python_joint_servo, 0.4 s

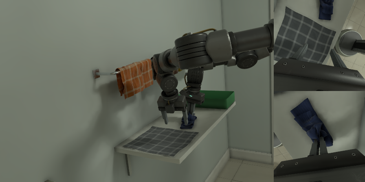R joints 63 -8 -47 38 -76 -58 21, 645 -14 857, 21 0 -98, 98 1 21, 5. L joints 85 36 -100 81 -61 8 58, 598 228 911, 6 -33 -94, -98 -19 0, 76. Torso joints 784. Base. Camera 41 1253 1339, 57 -79 -23, -82 -56 -12
right.servo_j([1.100, -0.134, -0.819, 0.660, -1.322, -1.020, 0.367])
right.gripper.move(0.005)
left.servo_j([1.482, 0.620, -1.737, 1.419, -1.063, 0.148, 1.006])
left.gripper.move(0.076)
torso.move(0.784)
base.move(0.000, 0.000, 0.000)

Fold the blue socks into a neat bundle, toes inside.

right.servo_j([1.158, -0.126, -0.992, 0.645, -1.331, -0.853, 0.465])
right.gripper.move(0.007)
